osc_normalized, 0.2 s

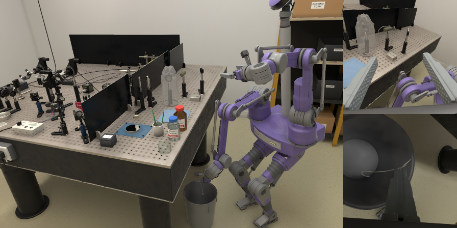R 395 -137 367, -1 -59 -81, -46 -72 53, 0. L 363 85 1198, -12 -97 -23, -97 6 26, 80. Camera 1097 1045 1576, -35 -82 -45, -90 42 -6

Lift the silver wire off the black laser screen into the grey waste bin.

[-0.002, 0.000, -0.116, 0.000, 0.000, 0.000, 1.00, -0.003, 0.002, -0.118, 0.000, 0.000, 0.000, -1.00]
